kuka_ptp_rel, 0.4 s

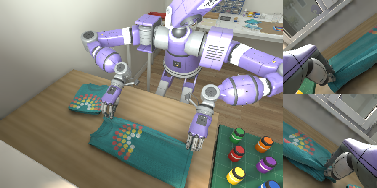R joints 122 60 -102 133 -160 71 -91, 542 -168 826, 34 0 -94, 94 1 34, 0, tips 16 36 125, 22 52 126, 1 50 126, -12 47 122. L joints -46 115 65 133 20 -64 92, 539 204 827, 34 1 -94, -94 0 -34, 0, tips 15 -38 125, 21 -51 126, 3 -51 125, -13 -47 122. Torso joints 278. Base. Camera 913 176 1404, -66 -33 -67, -44 90 -1

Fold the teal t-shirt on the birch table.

R: PTP_REL {A1 0.96, A2 -1.02, A3 1.21, A4 -2.92, A5 -0.44, A6 -1.72, A7 -0.50}
R: GRIP(0.0)
L: PTP_REL {A1 1.31, A2 1.36, A3 0.92, A4 -3.07, A5 0.39, A6 1.76, A7 -0.26}
